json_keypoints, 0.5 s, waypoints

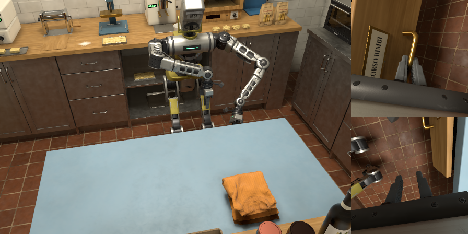R 429 18 875, 10 -1 -100, 100 1 10, 30. L 525 165 694, 66 -39 -64, -70 -1 -71, 10. Base. Camera 1832 -397 1932, -78 12 -62, 18 98 -2
{"right": {"points": [417.6, 19.1, 994.3, 404.2, 18.3, 872.5, 454.0, 18.6, 877.3]}, "left": {"points": [445.7, 210.8, 771.3, 514.5, 164.4, 683.4, 535.3, 164.6, 704.6]}, "base": [0.0, 0.0, 0.000]}

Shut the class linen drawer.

{"right": {"points": [417.8, 19.4, 993.7, 404.4, 18.7, 871.8, 454.2, 19.0, 876.6]}, "left": {"points": [459.9, 209.3, 772.7, 530.0, 162.9, 686.1, 547.4, 162.9, 703.8]}, "base": [0.5, 0.0, 0.000]}
